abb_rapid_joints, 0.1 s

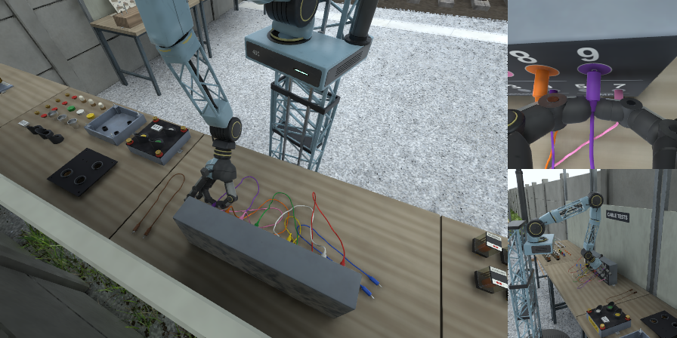R joints -1 62 7 132 -13 -53 90, 603 151 142, 57 32 -75, 30 -94 -17, 0, tips 0 -13 155, 30 107 171, 0 10 158, -30 107 171. Torso joints 822. Camera 781 546 855, -43 -46 -78, -70 71 -3
MoveAbsJ [-1.4,62.5,7.5,132.2,-13.1,-52.7,90.3], vmax, fine, tool0;
g_MoveTo 0.0;
Set_thumb [0.0,-12.7,155.3];
Set_index [30.3,107.2,170.8];
Set_middle [0.0,10.1,157.7];
Set_ring [-30.3,107.0,171.0];
Set_torso [821.8];

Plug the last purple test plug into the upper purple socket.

MoveAbsJ [-1.3,62.1,7.5,132.1,-13.2,-52.1,90.2], vmax, fine, tool0;
g_MoveTo 8.0;
Set_thumb [0.0,-18.7,157.3];
Set_index [30.3,123.2,158.5];
Set_middle [0.0,17.1,159.7];
Set_ring [-30.3,123.0,158.6];
